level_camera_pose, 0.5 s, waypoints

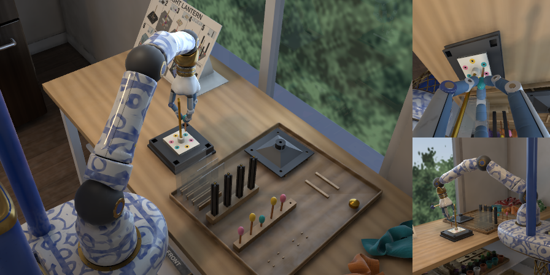R -71 1013 1185, -4 97 -24, 99 1 -13, 11, tips 0 -14 147, 12 7 146, -12 7 147. Base. Camera 1135, 0 68 73, 100 0 0
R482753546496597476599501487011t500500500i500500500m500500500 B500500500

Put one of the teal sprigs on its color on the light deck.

R482754546496597476599501487000t500509496i490494494m510492494
